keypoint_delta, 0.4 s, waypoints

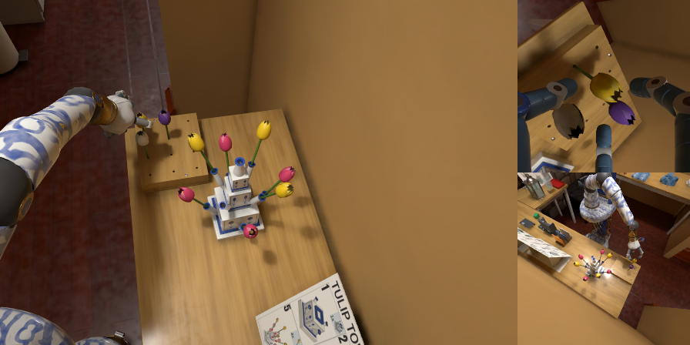R -259 844 648, 16 83 53, 69 -48 54, 60, tips 0 -38 146, 33 19 147, -33 19 147. Base. Camera 1794, 8 86 51, 100 -9 0

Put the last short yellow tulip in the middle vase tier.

R504511508504497505494504497t500505500i495498500m504497500 B500500500
